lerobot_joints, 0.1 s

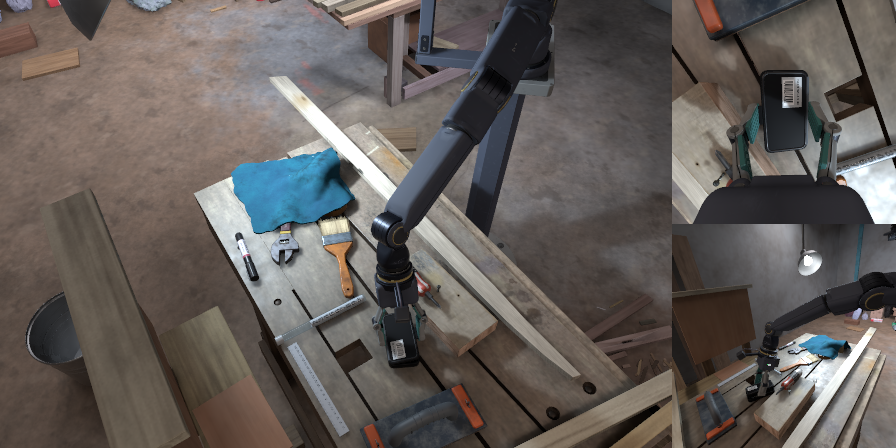R joints 11 86 -29 35 56 53 119, 752 -154 36, 34 17 -92, 35 -94 -5, 61. Camera 1227 -103 940, -61 -20 -77, -25 97 -6
{"j1.pos": 10.6, "j2.pos": 86.0, "j3.pos": -28.9, "j4.pos": 35.3, "j5.pos": 56.1, "j6.pos": 52.6, "j7.pos": 118.8, "grip.pos": 63}

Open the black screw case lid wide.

{"j1.pos": 11.9, "j2.pos": 87.4, "j3.pos": -28.6, "j4.pos": 32.3, "j5.pos": 56.2, "j6.pos": 54.9, "j7.pos": 120.3, "grip.pos": 75}
